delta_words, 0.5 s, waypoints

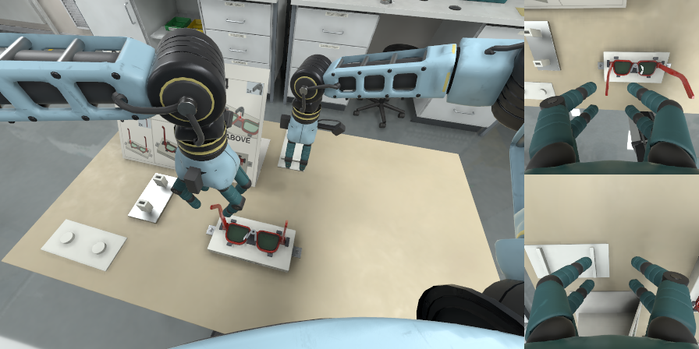R 95 459 391, 0 100 0, -24 0 -97, 52, tips 19 -34 131, 19 34 131, -19 34 131, -19 -34 131. L -81 340 193, -6 100 -1, 97 6 -25, 40, tips 18 28 131, 19 -28 131, -19 -28 131, -19 28 131. Base. Camera 534, 0 81 58, 100 0 0

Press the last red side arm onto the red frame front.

R right 1 open 1t500500500i500500500m500500500r500500500 L right 51 up 37 away 9 tipaway 0 open 1t500499500i500500500m500500500r500499500 B500500500
